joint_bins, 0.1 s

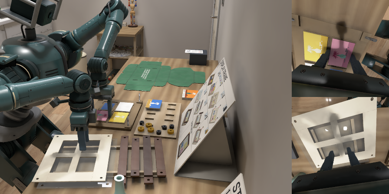R joints 131 73 -124 131 -78 87 -136, 327 -287 72, 0 0 -100, -18 98 0, 41. L joints 127 7 -120 123 -67 53 8, 289 7 27, 1 0 -100, -100 0 -1, 63. Torso joints 256. Base. Camera 660 -1060 588, -16 90 -40, 99 17 0

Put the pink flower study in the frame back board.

128 128 128 128 128 128 128 94 128 128 128 128 128 128 128 169 128 128 128 128
